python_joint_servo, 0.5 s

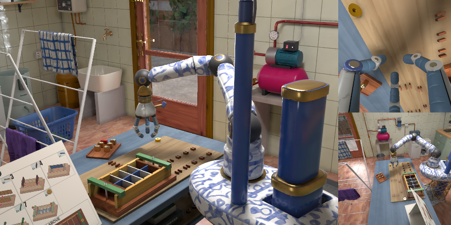R joints 36 62 75 91 -63 78 -94, 566 56 109, 1 -3 -100, -78 62 -3, 37, tips 0 -27 146, 23 13 147, -23 13 147. Torso joints 507. Base. Camera -812 1000 785, 75 -58 -33, -62 -78 -2
arm.servo_j([0.632, 1.081, 1.316, 1.585, -1.100, 1.355, -1.633])
arm.gripper.move(0.037)
arm.move_thumb(0.000, -0.027, 0.146)
arm.move_index(0.023, 0.013, 0.147)
arm.move_middle(-0.023, 0.013, 0.147)
torso.move(0.507)
base.move(0.000, 0.000, 0.000)

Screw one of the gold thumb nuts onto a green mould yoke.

arm.servo_j([0.664, 1.219, 1.289, 1.265, -1.146, 1.417, -2.120])
arm.move_index(0.023, 0.013, 0.146)
arm.move_middle(-0.022, 0.013, 0.147)
